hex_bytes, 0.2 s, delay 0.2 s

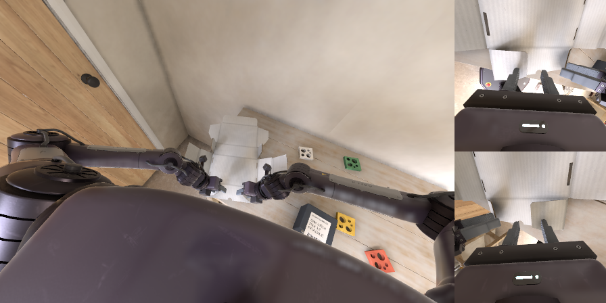R 74 665 176, -42 90 12, 89 44 -10, 45. L -39 666 194, 44 90 -1, 89 -44 -16, 45. Base. Camera 1500, 0 86 51, 100 0 0

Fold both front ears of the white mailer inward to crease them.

7F28158508008008009717EE7F6842800800800966800800800
